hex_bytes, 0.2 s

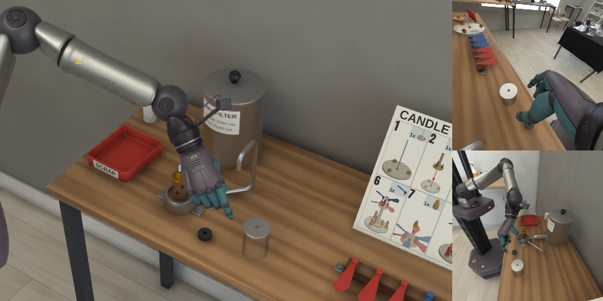R 32 992 1015, 43 90 7, 17 0 -99, 43, tips 15 8 125, 15 88 126, 6 44 74, -10 40 66, -21 39 60. Base. Camera 1133, 2 64 76, 100 -3 0

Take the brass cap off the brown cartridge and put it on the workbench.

6D36096EF84B7DE75FB7C7FF84E8028007A8800800800800800800800800800800800800800
